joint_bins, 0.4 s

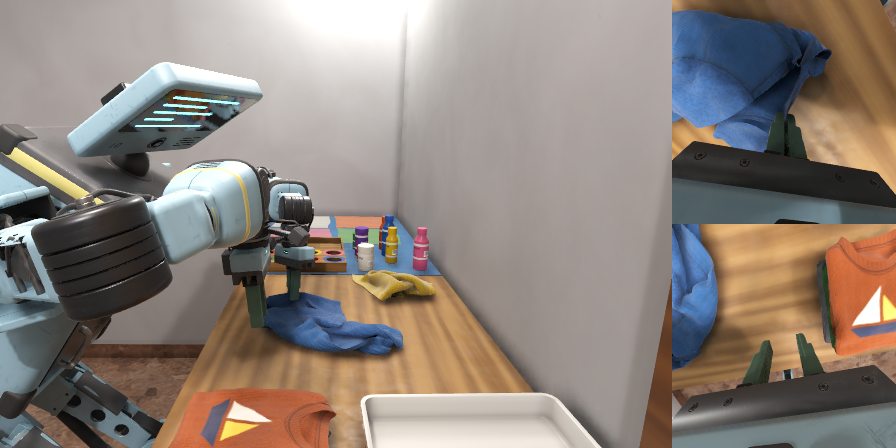R joints 141 48 -92 129 -79 91 -99, 412 -180 142, 10 0 -100, 0 -100 1, 34. L joints 127 47 -95 119 94 -78 -72, 449 160 43, -2 -15 -99, -60 79 -11, 2. Torso joints 304. Base. Camera 513 -883 455, 4 98 -22, 100 -3 2

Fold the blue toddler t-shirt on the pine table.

128 128 128 128 128 128 128 79 130 146 125 136 134 139 161 0 128 128 128 128
